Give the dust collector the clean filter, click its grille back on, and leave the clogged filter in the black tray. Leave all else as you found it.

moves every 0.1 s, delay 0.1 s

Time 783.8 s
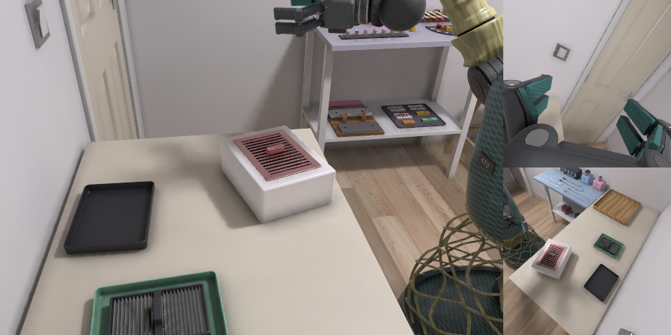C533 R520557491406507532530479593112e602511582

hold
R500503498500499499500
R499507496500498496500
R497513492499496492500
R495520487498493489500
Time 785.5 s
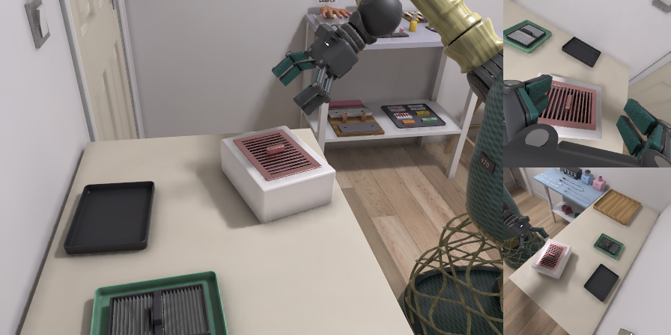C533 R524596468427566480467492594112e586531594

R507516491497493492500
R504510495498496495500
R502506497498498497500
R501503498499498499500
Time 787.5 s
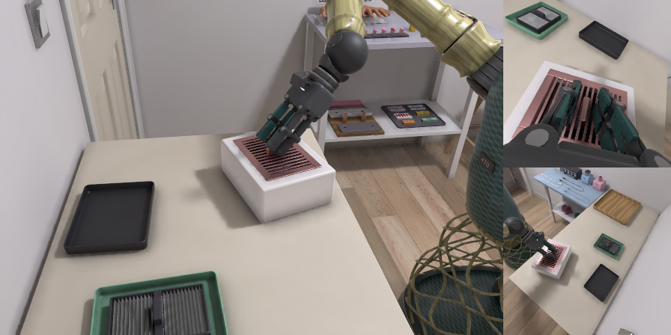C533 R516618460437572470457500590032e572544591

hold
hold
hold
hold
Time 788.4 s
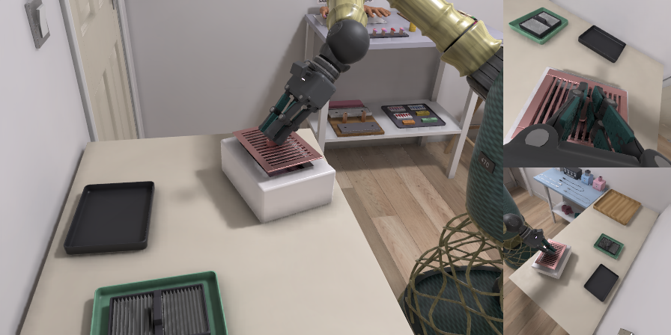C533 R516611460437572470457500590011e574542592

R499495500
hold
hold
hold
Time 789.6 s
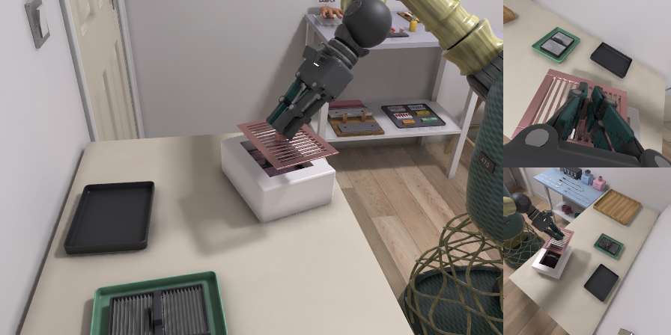C533 R520597437437572471457500591011e573531573

R509509449
R509512450
R508519452
R508526456
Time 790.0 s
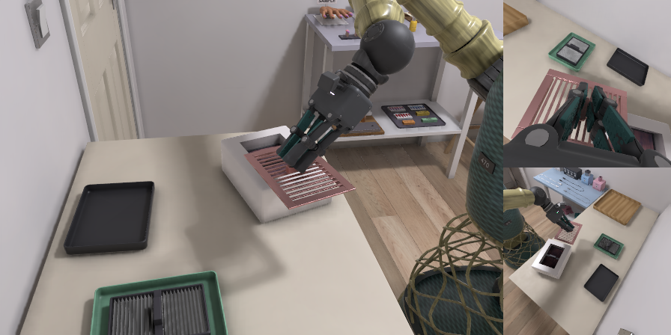C533 R523602414437572471458500591011e569529550

R506535464
R505541472
R504546480
R503548486500499500500
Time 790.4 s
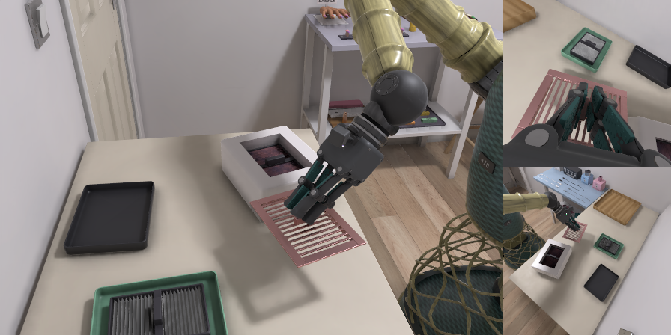C533 R526618399437572471458500591011e564534530

R502541490
R501532493
R501521497
R501513499
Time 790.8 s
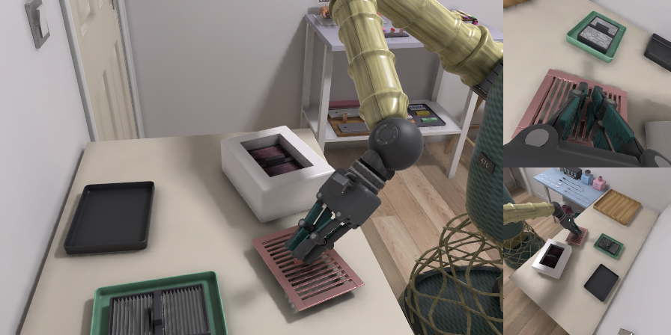C533 R527635395437572470457500590011e559542521

R501507500
hold
R500501500
R500501500
hold
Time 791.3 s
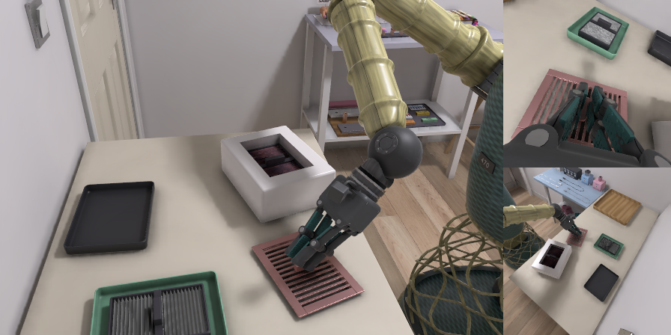C533 R527637395437572470457500590011e558544520

hold
R500501500500500500510
hold
hold
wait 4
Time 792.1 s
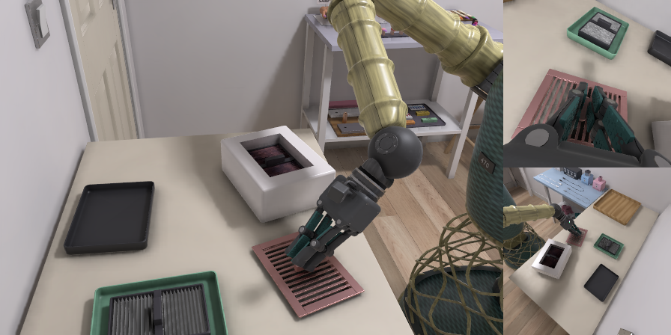C533 R527638395437572470457500590017e558544520

hold
R500496500500500500540
R500488500500500500540
R500477505500500500540
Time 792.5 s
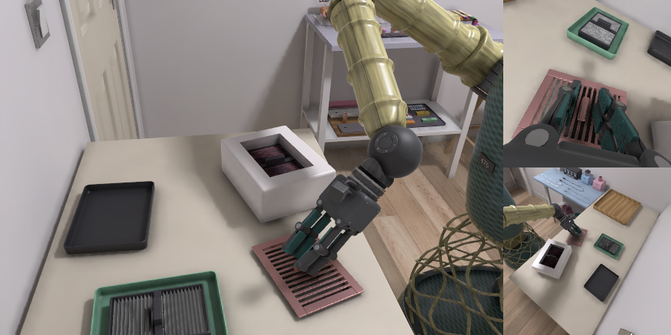C533 R527636395437572470457500590045e558544520

R500466514500500500540
R500462525500500500539
R500465535
R500474543
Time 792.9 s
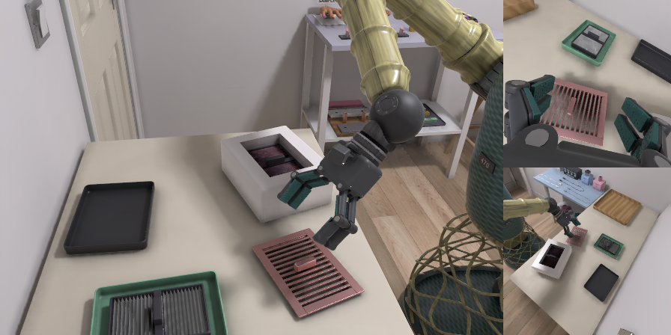C533 R527622403437571470457500590112e562537529

R499481547500500501500
R499485550
R500488551e510499554
R500489551
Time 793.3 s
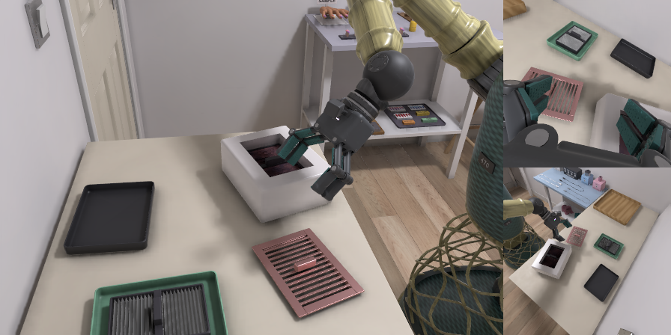C533 R527613424436571469457500590112e567532552

R499490551
R499490551
R500489551500501500500
R500491547
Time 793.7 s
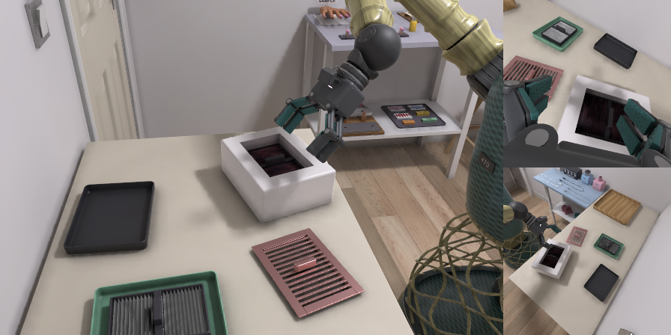C533 R526609447436570469457500590112e573533576

R499492540
R499494529
R499496518
R500498509
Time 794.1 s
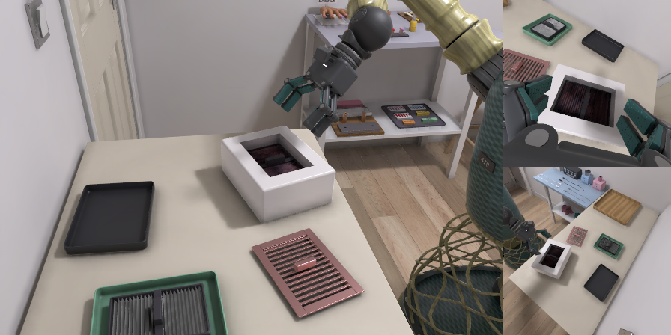C533 R526605463436570469457500590112e581536595

R500499504500500501500
hold
hold
hold
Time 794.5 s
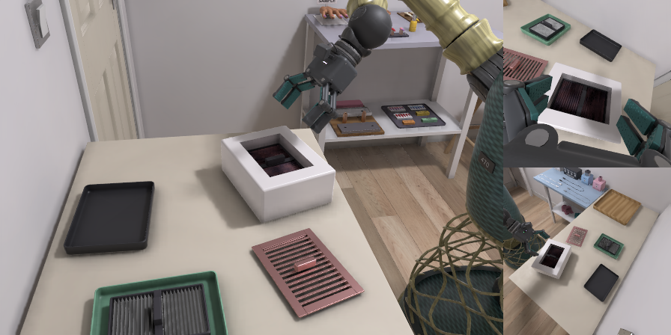C533 R526605465435570469457500590112e583536598

hold
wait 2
R496507498500500500460
R491515495500500500460
R484524492500501500460
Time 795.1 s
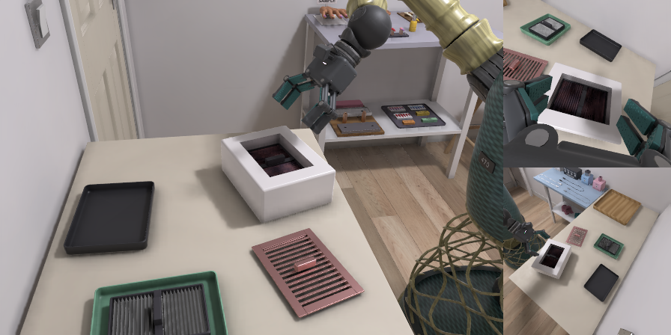C533 R526606465435570469457500590111e582537597

R481529491500501500460e479515486
R484529492500500500460
R489524495
R494517497500500500500
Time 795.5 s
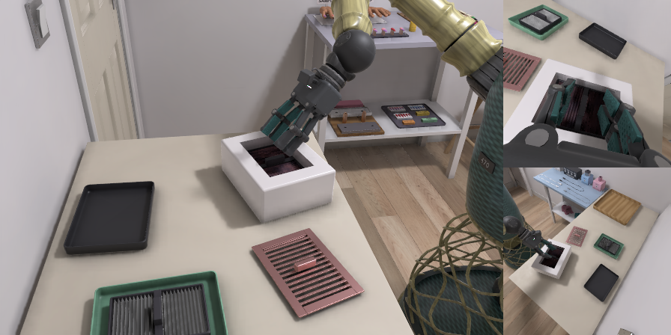C533 R518618461435570470458500591043e574542592

R497511497
R498507498
hold
R500501500
